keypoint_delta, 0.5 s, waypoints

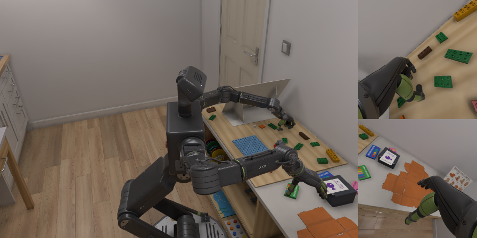R 432 850 819, 0 100 0, 100 0 3, 96, tips 15 -12 123, 21 106 124, 4 106 125, -13 107 122, -28 104 102. L 609 1069 1555, -2 100 4, -96 0 -27, 23, tips 16 -20 106, 17 -74 108, 6 -43 75, -10 -40 66, -21 -39 60. Base. Camera 1118, -2 52 85, 100 5 0

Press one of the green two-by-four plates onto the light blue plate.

R500500500 L521500408518498557520498491t500501500i500500500m500500500l501500499 B500500500
